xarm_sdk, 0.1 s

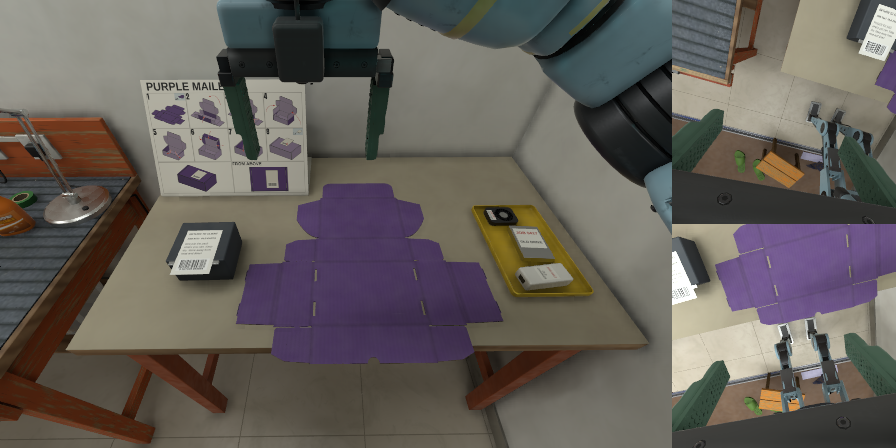R 432 24 396, 0 0 -100, 0 -100 0, 110. L 378 496 410, -1 -1 -100, 7 -100 0, 110. Base. Head 0 47. Camera 172 0 556, 68 0 -73, 0 -100 0
right.set_servo_cartesian([431.8, 24.5, 395.9, -180.0, 0.1, 0.0])
right.set_gripper_position(850)
left.set_servo_cartesian([378.0, 496.1, 409.9, 179.7, 0.4, 3.8])
left.set_gripper_position(850)
base.move(0.0, 0.0, 0.0)
head.move(0.0, 46.9)

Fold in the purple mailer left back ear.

right.set_servo_cartesian([431.7, 24.7, 395.9, -180.0, 0.1, 0.0])
left.set_servo_cartesian([368.2, 514.2, 387.9, 179.3, 1.4, 8.3])
